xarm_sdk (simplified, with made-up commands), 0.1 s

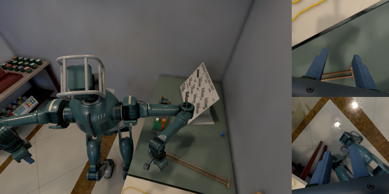R 302 -278 274, 0 0 -100, -74 -67 0, 31. L 314 358 135, 5 6 -100, -83 -55 -8, 44. Base. Camera 669 297 1011, -72 1 -69, 4 100 -2
right.set_servo_cartesian([301.8, -278.3, 273.6, 179.7, 0.1, -48.0])
right.set_gripper_position(238)
left.set_servo_cartesian([313.5, 358.3, 135.0, -175.4, 1.2, -56.3])
left.set_gripper_position(341)
base.move(0.0, 0.0, 0.0)

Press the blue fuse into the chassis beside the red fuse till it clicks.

right.set_servo_cartesian([301.9, -278.3, 273.5, 179.7, 0.0, -48.0])
left.set_servo_cartesian([297.9, 403.5, 133.9, -174.3, 1.1, -46.8])
